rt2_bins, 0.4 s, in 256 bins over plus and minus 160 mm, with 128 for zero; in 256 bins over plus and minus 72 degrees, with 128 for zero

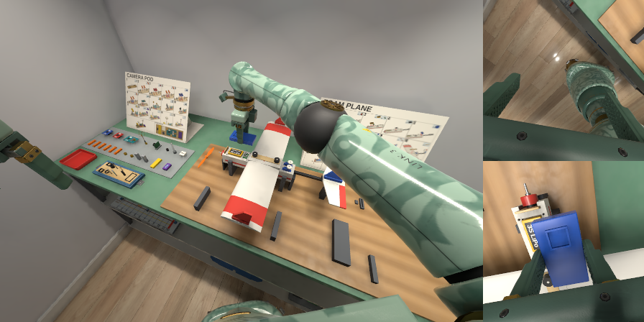R 648 -86 178, 0 1 -100, 87 -49 -1, 49. L 366 342 329, 0 0 -100, 0 -100 0, 110. Base. Head -8 46. Camera 152 -11 562, 69 -10 -72, -14 -99 0

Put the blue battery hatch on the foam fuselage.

0 128 128 128 128 128 128 165 128 128 128 128 128 128 0 130 128 129 128 128
